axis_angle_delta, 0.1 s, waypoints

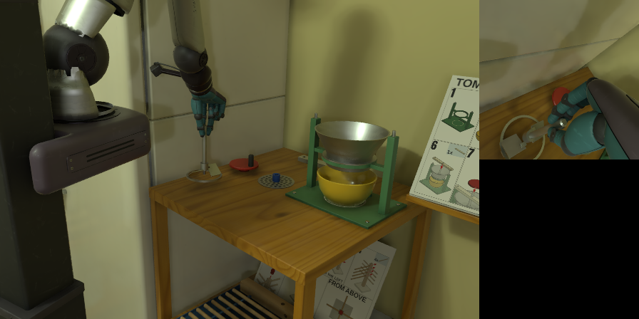R 460 5 158, 0 0 -100, 97 23 0, 2, tips 15 37 124, 23 53 125, 6 55 125, -10 41 57, -22 41 51. Base. Camera -482 -649 483, 82 47 -33, 50 -86 1

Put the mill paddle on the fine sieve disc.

position: 0.1 -0.5 0.6; gripper: 0.0; thumb: 0.1 1.1 -0.4; index: -0.1 -0.6 -0.3; middle: 0.0 -0.7 -0.3; ring: 0.0 0.1 -0.1; little: 0.0 0.0 0.0
base: 0.0 0.0 0.0
